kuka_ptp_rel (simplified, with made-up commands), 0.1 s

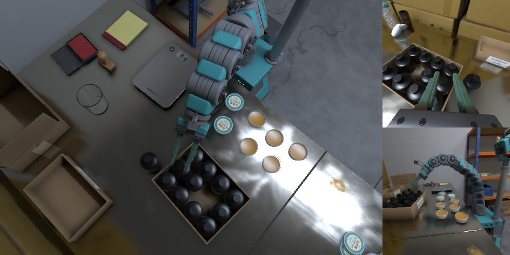R joints 31 5 -22 8 -123 -23 -7, 719 235 919, 72 25 -65, 33 -94 1, 34. Torso joints 212. Camera 793 341 1653, -23 -20 -95, -67 74 1

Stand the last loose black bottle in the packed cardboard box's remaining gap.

PTP_REL {A1 0.27, A2 -0.35, A3 -0.01, A4 0.86, A5 0.33, A6 1.02, A7 -0.90}
GRIP(49.9)
